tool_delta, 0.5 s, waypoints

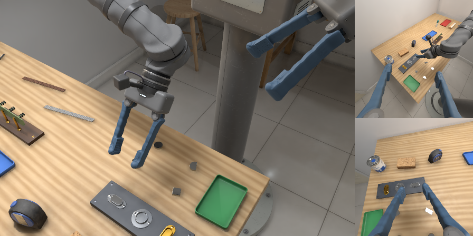R -114 555 450, -37 76 -53, -82 0 57, 50. L 143 309 434, -73 68 -10, -3 12 99, 124. Camera 692, 0 70 71, 100 0 0

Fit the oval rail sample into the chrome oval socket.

done
